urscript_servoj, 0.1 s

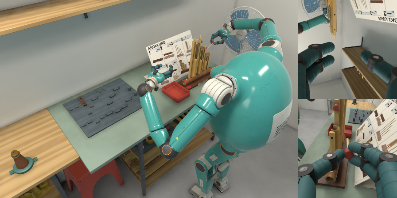R joints 76 79 -92 56 2 96 147, 465 -364 218, -4 96 -27, 99 8 14, 4, tips 0 -12 145, 12 9 146, -12 10 146. L joints 7 45 19 126 119 -58 -136, 375 202 292, 38 -93 -1, 93 38 0, 40, tips 0 29 145, 12 -28 147, -12 -28 147. Torso joints 481. Base. Camera -370 911 961, 59 -46 -66, -63 -77 -2
servoj([1.3235, 1.3833, -1.5998, 0.9852, 0.0333, 1.6773, 2.5685]) # right
rq_move(246) # right
set_thumb([0.000, -0.012, 0.145]) # right
set_index([0.012, 0.009, 0.146]) # right
set_middle([-0.012, 0.010, 0.146]) # right
servoj([0.1276, 0.7915, 0.3273, 2.2030, 2.0806, -1.0137, -2.3772]) # left
rq_move(174) # left
set_thumb([0.000, 0.029, 0.145]) # left
set_index([0.012, -0.028, 0.147]) # left
set_middle([-0.012, -0.028, 0.147]) # left
set_torso([0.481])
set_base([0.000, 0.000, 0.0000])

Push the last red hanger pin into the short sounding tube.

servoj([1.2354, 1.4538, -1.6004, 1.0963, 0.1244, 1.6232, 2.5750]) # right
rq_move(255) # right
set_thumb([0.000, -0.009, 0.144]) # right
set_index([0.012, 0.007, 0.145]) # right
set_middle([-0.012, 0.006, 0.146]) # right
rq_move(173) # left
set_thumb([0.000, 0.030, 0.145]) # left
